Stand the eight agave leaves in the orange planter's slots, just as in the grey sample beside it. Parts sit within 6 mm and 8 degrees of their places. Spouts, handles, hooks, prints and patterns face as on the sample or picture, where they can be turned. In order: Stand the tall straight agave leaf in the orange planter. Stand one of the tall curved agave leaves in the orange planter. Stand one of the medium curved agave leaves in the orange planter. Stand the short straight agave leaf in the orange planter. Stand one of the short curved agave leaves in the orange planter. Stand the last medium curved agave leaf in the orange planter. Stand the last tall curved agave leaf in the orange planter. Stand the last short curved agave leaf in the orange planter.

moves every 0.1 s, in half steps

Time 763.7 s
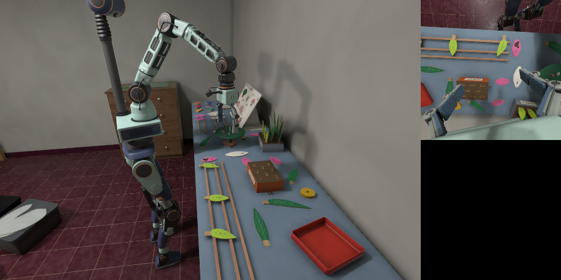C526 R516596484499600500462500592138e454485532

R500500500500500500460
R506508494498500500460
R514520486496500500460
R524538466486500500460
R532554444470500498460
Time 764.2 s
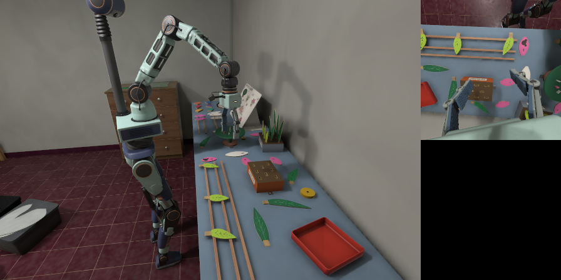C526 R519603478499600492462507592094e459488531

R531562426458492498460
R525560414452480502467
R517556402450468506500
R513554400450460512500
R511550398452456518500
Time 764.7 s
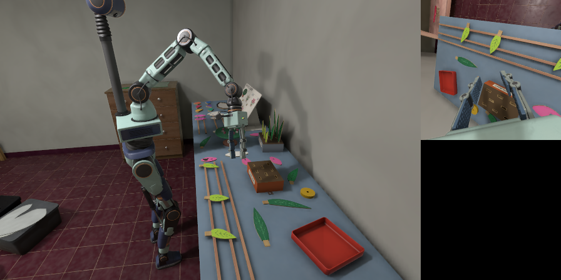C526 R525619453501587451438539568053e474503538

R511548394454454522500
R509546390468456526500
R511544390484458530500
R511544386492460532500e523552410
R515544386496458532500e515554400
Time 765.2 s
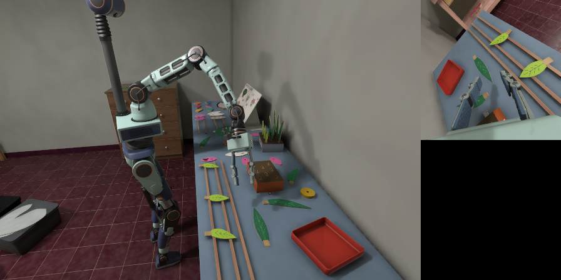C526 R528631423503577436408528529053e486522528

R521548390498458532500e507558392
R527552392496458532500e499566390
R531552404496462528500e497578400
R535550424498470524500e491580418
R532540446498480516500
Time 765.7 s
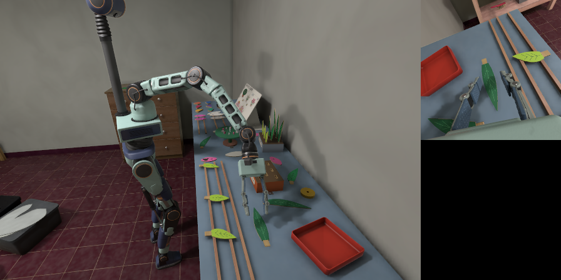C526 R536645398502577436400501498053e486541500

R524528466498488506500
R514514484
hold
hold
hold
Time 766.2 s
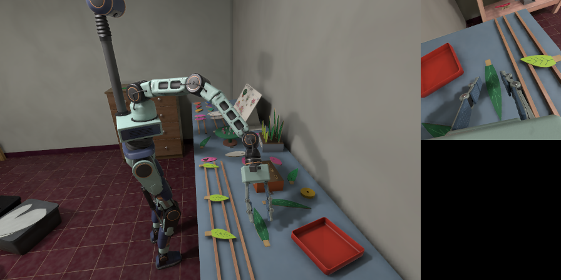C526 R538648395504577436400500494053e485548495

hold
hold
R502502504
R502504506
R502506508
R500506506
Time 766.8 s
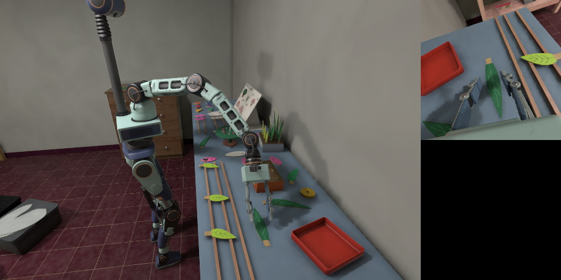C526 R539649396504577436400500494053e485548496

R500508504
R500508500
R500510500
R500510500
R500510500
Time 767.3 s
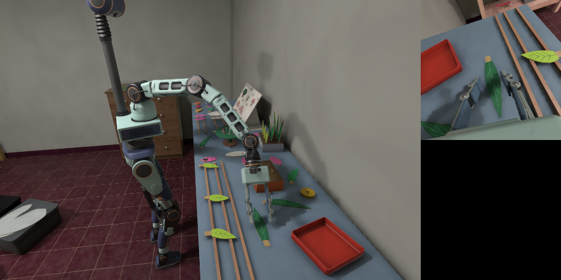C526 R539652396504576436400500494053e486550496

R500510500
R500510500
R500510498
R500510498
R500510500
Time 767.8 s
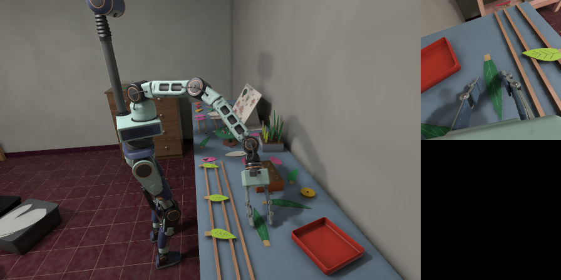C526 R539654396504576436400500494053e486552496

R500510502
R500514502
R500500500
hold
hold
